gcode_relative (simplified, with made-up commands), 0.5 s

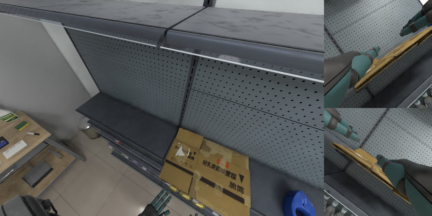R 191 -128 1145, 59 12 -80, 78 17 60, 29, tips 55 104 74, 26 141 100, 5 154 102, -17 145 98. L 204 40 1150, 60 -17 -78, -75 21 -62, 28, tips 56 -104 74, 27 -140 101, 5 -154 102, -17 -142 101. Base. Head 31 49. Camera 227 40 1921, 56 34 -76, 51 -86 0

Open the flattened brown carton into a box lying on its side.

T1 G91 G1 X0.0 Y0.0 Z0.0 A0.0 B0.0 C0.0 S28.6
M100 (base) 1.7 -29.0 5.7
